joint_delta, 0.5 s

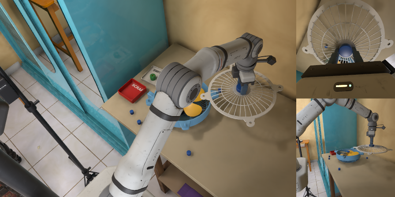R joints 1 42 74 1 64 44, 707 -10 195, 1 1 -100, -71 -70 -1, 42. Torso joints 521. Camera 20 -334 1095, 36 51 -78, 68 -72 -16

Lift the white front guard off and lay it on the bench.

R546618430494449451490
